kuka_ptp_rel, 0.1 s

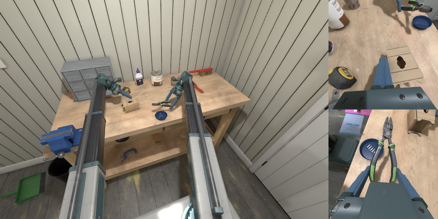R joints 21 174 190 31 -106 -115, 749 -308 925, -7 56 -82, 99 14 1, 72. L joints -4 235 237 42 -90 -91, 908 -51 943, -6 -67 -74, -100 9 0, 0. Torso joints 633. Camera 42 -28 1589, 69 -24 -69, -33 -94 0

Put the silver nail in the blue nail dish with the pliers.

R: PTP_REL {A1 0.87, A2 -4.2, A3 -4.2, A4 -1.96, A5 0.42, A6 -1.20}
R: GRIP(63.9)
L: PTP_REL {A1 -0.05, A2 -0.9, A3 -0.8, A4 0.01, A5 0.03, A6 0.04}
